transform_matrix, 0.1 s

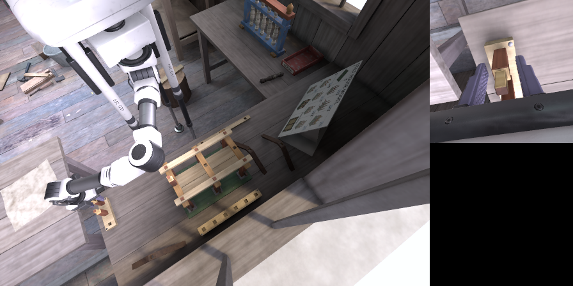R 393 -502 70, 1 1 -100, 16 99 1, 40. Base. Camera 895 -154 956, -36 25 -90, 66 75 -6
matrix: -0.987 0.160 0.006 0.393 0.160 0.987 0.007 -0.502 -0.005 0.008 -1.000 0.070; gripper: 0.040
base: 0.000 0.000 0.000

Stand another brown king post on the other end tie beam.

matrix: -0.987 0.160 0.007 0.393 0.160 0.987 0.007 -0.502 -0.005 0.008 -1.000 0.070; gripper: 0.000
